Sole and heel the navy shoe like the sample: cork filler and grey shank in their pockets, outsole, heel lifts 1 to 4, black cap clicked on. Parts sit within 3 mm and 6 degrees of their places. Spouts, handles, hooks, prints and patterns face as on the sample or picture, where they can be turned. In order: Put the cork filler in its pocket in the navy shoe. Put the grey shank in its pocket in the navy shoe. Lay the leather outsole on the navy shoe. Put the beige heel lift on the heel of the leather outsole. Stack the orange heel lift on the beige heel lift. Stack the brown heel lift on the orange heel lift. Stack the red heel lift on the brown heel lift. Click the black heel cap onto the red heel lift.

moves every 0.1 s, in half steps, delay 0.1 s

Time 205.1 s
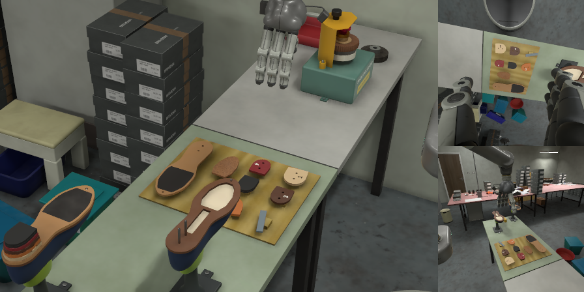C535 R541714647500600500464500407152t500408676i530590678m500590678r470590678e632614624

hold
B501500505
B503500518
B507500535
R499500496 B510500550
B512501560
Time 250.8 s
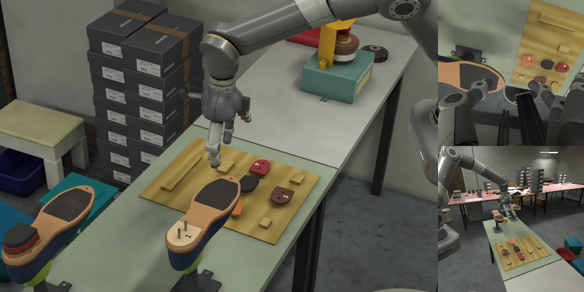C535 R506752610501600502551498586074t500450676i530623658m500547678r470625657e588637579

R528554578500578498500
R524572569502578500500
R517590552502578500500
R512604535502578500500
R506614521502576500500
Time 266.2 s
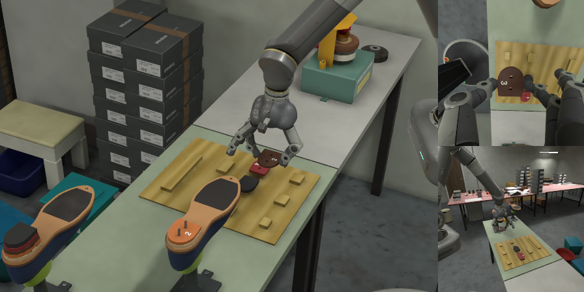C535 R532763616497600501411497545052t500461676i530595676m500536678r470595676e600623599

R436448405
R434456405500502500500
R435462403
R433468400
R431474400
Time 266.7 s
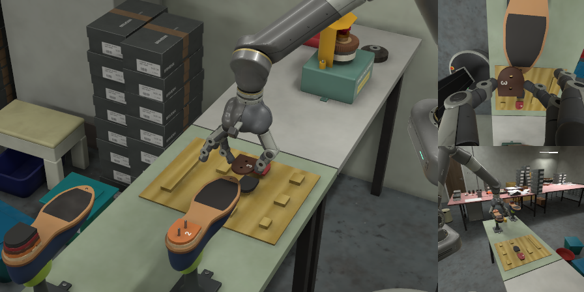C535 R513751589498600502411497546052t500461676i530595676m500536678r470595676e597627588

R431480400
R431484398
R432488396498502502500
R431494398
R433498402
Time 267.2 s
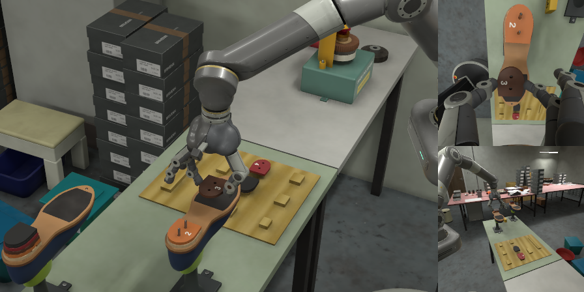C535 R493747558498600502411497546052t500461676i530594676m500536678r470595676e586641576

R439506410
R447510423
R465514449500500502500
R481514472
R492508490
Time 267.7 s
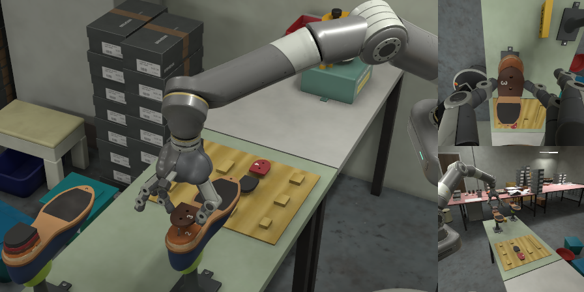C535 R482750542498600502412497547052t500461676i530594676m500536678r470595676e576657569

hold
hold
hold
R500502500
R500508500
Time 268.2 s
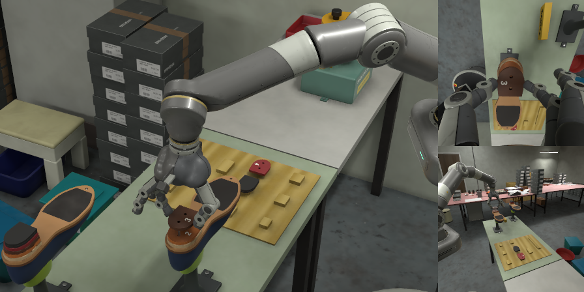C535 R482750542497600502412497547052t500461676i530594676m500536678r470595676e576657569

R500512500
R500512500
R502510500
R502512502
R500516500
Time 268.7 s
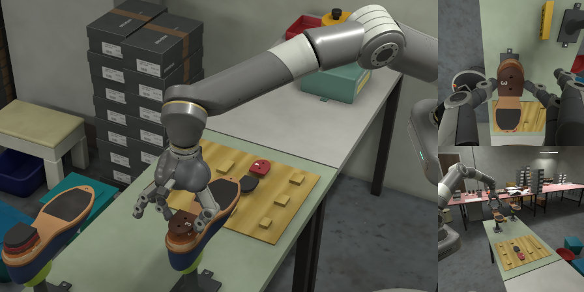C535 R482754542497600502412497547052t500461676i530594676m500536678r470595676e575658568

R500522500
R500518500
R500512502
hold
hold
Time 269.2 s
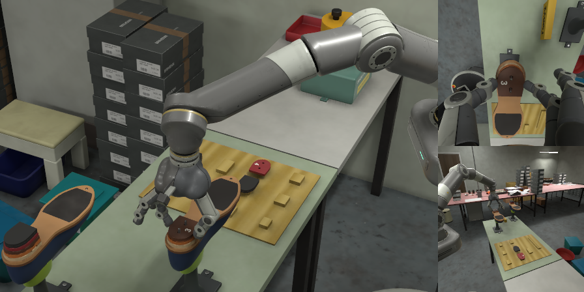C535 R482758542497600502412497547052t500461676i530594676m500536678r470595676e575659568

hold
Rt500504499m500494499
R500498500t500501500m500499500
Rt500498500m500501500
R500496500t500497500m500503500
R502486500t500496500m500504500
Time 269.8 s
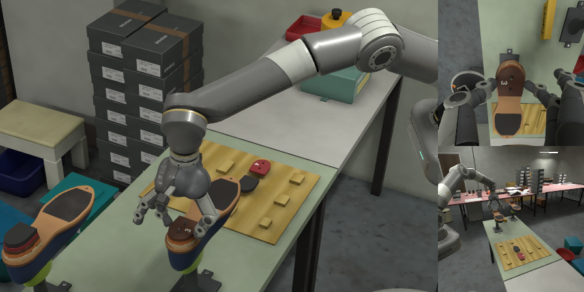C535 R482757542497600502412497547056t500459676i530594676m500538678r470595676e575659568

R503474507500502500500t500494500i500509496m500506500r500508496
R513466531500510500500t500496500i500517491r500517491
R525464562500520500500i500517490r500520487
R538474590500534500500i500516489r500518487e537438521
R545486610500546500500i500514489r500512490e538440523
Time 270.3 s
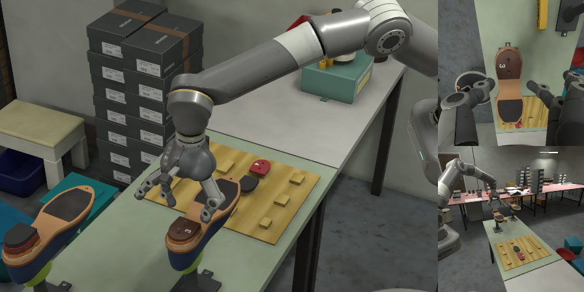C535 R487750555497600502420496560066t500454676i530613666m500544678r470615664e581648572

R546496616500556500500i500511492r500509493e536448525
R547502619500564498500i500507495
R547506619500570498500
R548508617500574498500
R546514616500578498500
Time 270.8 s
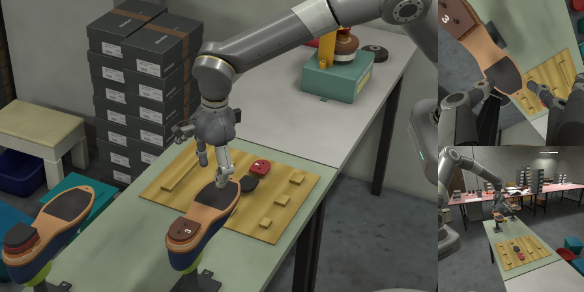C535 R500750587499600502471497596066t500454676i530624657m500544678r470624657e589636579

R546518616502580498500
R544520612502580498500
R543522608502580500500
R541526607502580500500
R542530605500580498500
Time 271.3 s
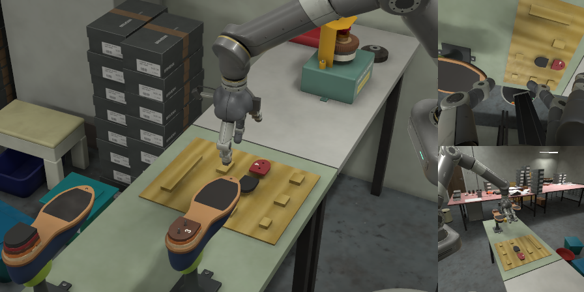C535 R514757621501600502554497584066t500454676i530624657m500544678r470624657e589635582

R542534605500580498500
R542540605502580500500e464530508
R542546605502580500500e457538510
R542554603500578500500
R540564601500576500500
